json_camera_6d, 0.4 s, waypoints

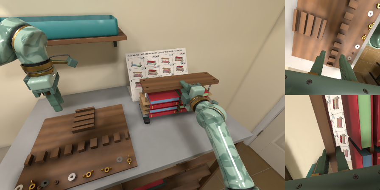R 188 -46 578, -22 -59 78, -1 80 60, 18. L -291 32 423, 0 81 59, 39 55 -74, 34. Base. Head 18 37. Camera 511, 0 -80 -60
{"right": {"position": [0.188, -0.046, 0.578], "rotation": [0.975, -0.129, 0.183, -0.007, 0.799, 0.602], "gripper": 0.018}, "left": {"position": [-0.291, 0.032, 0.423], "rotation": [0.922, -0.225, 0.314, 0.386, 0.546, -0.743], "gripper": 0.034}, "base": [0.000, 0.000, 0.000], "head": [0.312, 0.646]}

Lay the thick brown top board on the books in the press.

{"right": {"position": [0.183, -0.043, 0.586], "rotation": [0.976, -0.126, 0.175, -0.007, 0.794, 0.608], "gripper": 0.000}, "left": {"position": [-0.291, 0.032, 0.422], "rotation": [0.922, -0.226, 0.314, 0.386, 0.547, -0.743], "gripper": 0.034}, "base": [0.000, 0.000, 0.000], "head": [0.314, 0.646]}
